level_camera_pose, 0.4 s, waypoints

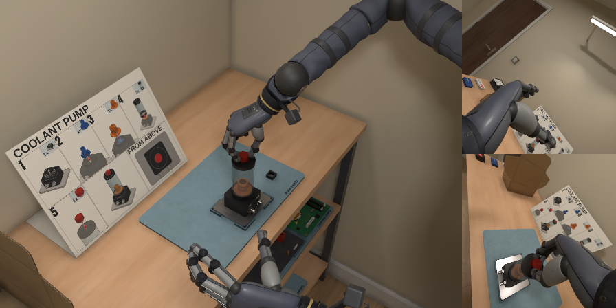R 35 820 889, 0 100 0, -99 0 -14, 18, tips 14 30 124, 24 64 125, 6 63 125, -10 43 56, -22 42 51. L 2 633 479, -40 -11 91, 89 19 42, 96, tips 15 12 123, 21 -106 124, 4 -106 125, -13 -107 122, -28 -104 102. Camera 1860, 0 68 74, 100 0 0
R509705472500600500401500486018t500500500i500500500m500500500r500500500l500500500 L500658370460489591589519542096t500500500i500500500m500500500r500500500l500500500

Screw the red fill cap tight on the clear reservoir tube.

R509705472500600500417500556004t502515495i499491498m500493497
